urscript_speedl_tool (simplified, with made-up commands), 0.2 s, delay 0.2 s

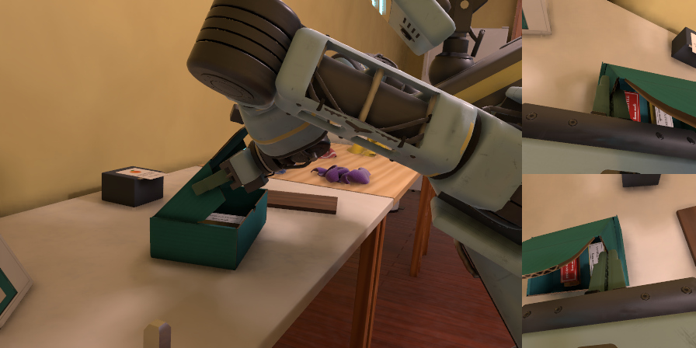R -4 172 1046, -71 69 10, 17 3 99, 2. L -93 207 830, -82 53 24, 25 -6 97, 2. Base. Camera 1135, 1 21 98, 100 -6 0

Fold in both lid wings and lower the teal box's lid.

right: speedl(in_tool([0.002, 0.003, 0.002, 0.01, 0.00, -0.01]), a=5)
right: rq_move(177)
left: speedl(in_tool([0.000, 0.000, 0.000, 0.00, 0.00, 0.00]), a=5)
left: rq_move(255)
set_base([0.000, 0.000, 0.00])
